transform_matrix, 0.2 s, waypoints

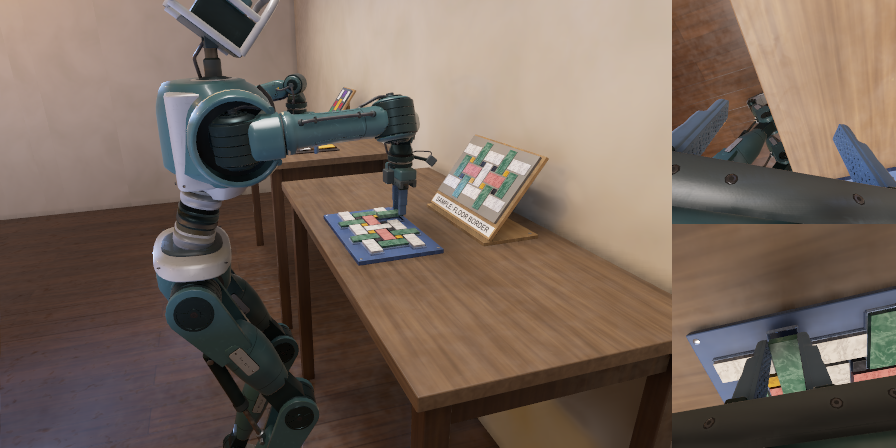R 490 26 46, 0 0 -100, -1 -100 0, 29. L 293 411 152, 0 0 -100, 86 -50 0, 110. Base. Camera -15 -1125 485, 25 90 -36, 96 -28 -3
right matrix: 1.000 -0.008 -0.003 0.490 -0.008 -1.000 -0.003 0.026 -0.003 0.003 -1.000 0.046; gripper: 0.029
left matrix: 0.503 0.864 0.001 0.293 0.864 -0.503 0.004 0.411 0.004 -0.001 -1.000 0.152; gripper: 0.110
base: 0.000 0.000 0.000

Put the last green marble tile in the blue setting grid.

right matrix: 1.000 -0.008 0.017 0.489 -0.008 -1.000 -0.002 0.026 0.017 0.001 -1.000 0.042; gripper: 0.001
left matrix: 0.503 0.864 0.001 0.293 0.864 -0.503 0.004 0.411 0.004 -0.001 -1.000 0.151
